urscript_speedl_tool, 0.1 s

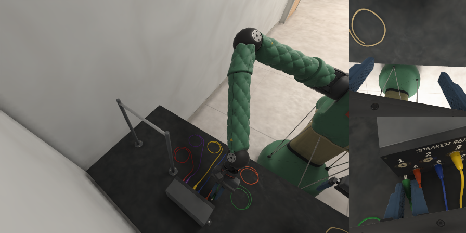R 136 781 169, -40 77 -50, -78 0 63, 12. L 549 666 118, 0 100 0, -65 0 76, 110. Base. Camera 849, -4 79 62, 100 5 0

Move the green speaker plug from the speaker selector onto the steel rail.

speedl(in_tool([0.033, 0.001, -0.063, 0.02, 0.08, 0.01]), a=5) # right
rq_move(255) # right
speedl(in_tool([0.000, 0.000, 0.000, 0.00, 0.00, 0.00]), a=5) # left
rq_move(0) # left
set_base([0.000, 0.000, 0.00])
